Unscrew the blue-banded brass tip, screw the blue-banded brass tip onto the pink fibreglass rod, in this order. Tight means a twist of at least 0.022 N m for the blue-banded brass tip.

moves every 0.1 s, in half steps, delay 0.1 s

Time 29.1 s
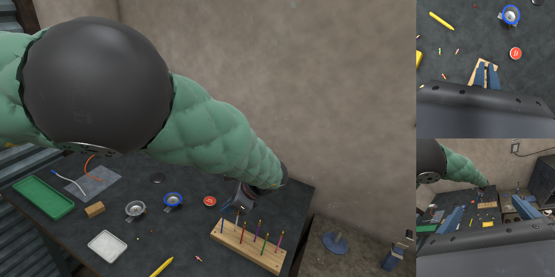C533 R500540261544534583589495454110e446601125 L523647377452586516533500594007e478517301

L498498501499472498500
L498500501499440498500
L498500501500410500500
L498500501502390499500e517520584
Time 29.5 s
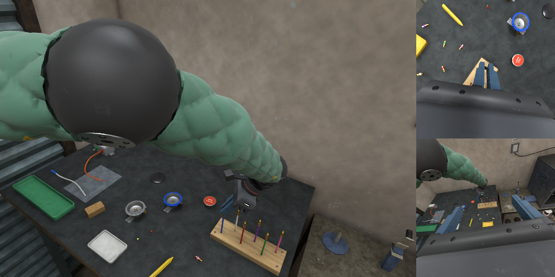C533 R501540261544534583589495455110e446601125 L523647377450586497496501600007e480518310

L498500501502378499500
L500500500502376499500
L500500500502376501500e503490563
L502500499502376501500
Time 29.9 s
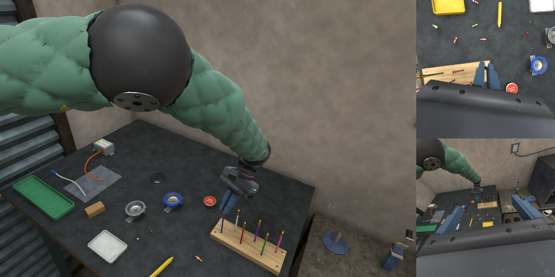C533 R500540261544534583589495454110e446602124 L524647376471586459420501560007e481514324

L501500502501378502500
L501500502501378502500e493468519
L501500504499376504500
L501500504499378504500
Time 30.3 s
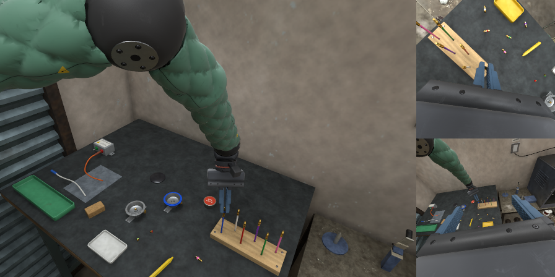C533 R500540261544534583589495455110e446602124 L525647376513587452403502477007e479504329

L501500504499378502500e493484452
L499498504499384502500e495502423
L497498505497402503500e496512418
L497498505497424503510e496514433
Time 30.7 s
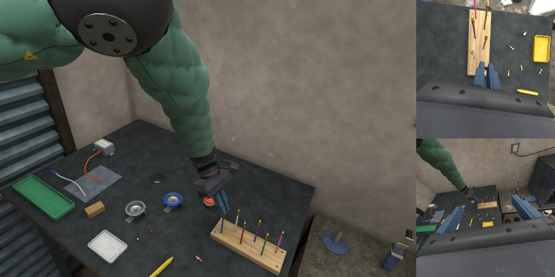C533 R501540261544534583589495455110e446602125 L525647376544586475449501414007e476500315

L495498504499454502508
L495498504498480501500
hold
L497498503498502501500
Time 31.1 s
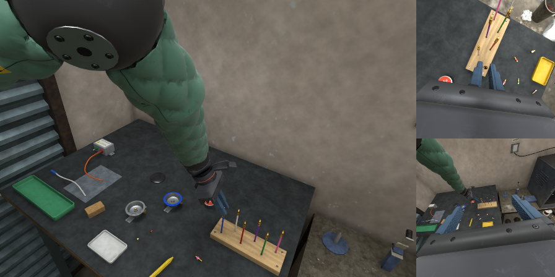C533 R501540261544534583589495455110e446601125 L525647377548586484468500405015e475500310

L498498499500528500500
L497498497500560500500
L498498499500590500500
L497498503500610500500e520550550
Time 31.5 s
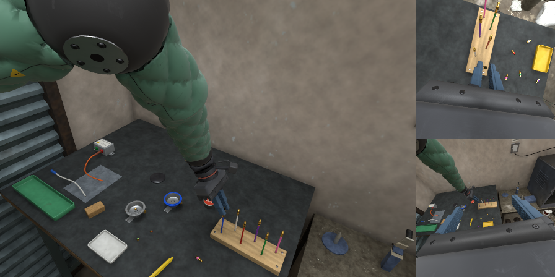C533 R500540260544534583589495454110e446601124 L525647376538587468435501424015e477504315

L494500502498620501500
L494498502498622501500
L494498500500622500500
L494496500500624500500e513562501
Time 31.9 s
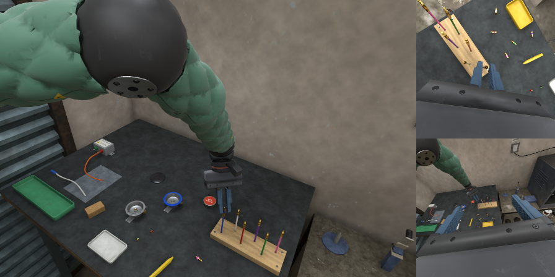C533 R501540261544534583589495455110e446602124 L525647376500587450400500501015e481514320

L493496498500624500500
L492496502500624500500
L493500504500622500500
L495500505500620500500e499544452
